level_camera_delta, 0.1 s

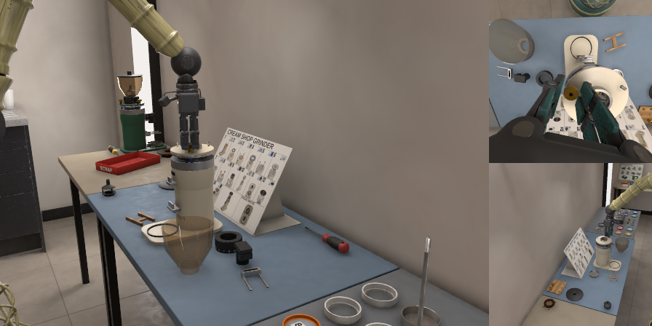R -167 290 1287, 0 100 0, -21 0 98, 31. Base. Camera 594, 0 27 96, 100 1 0

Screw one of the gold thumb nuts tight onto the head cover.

R500500501500447500500 B500500500
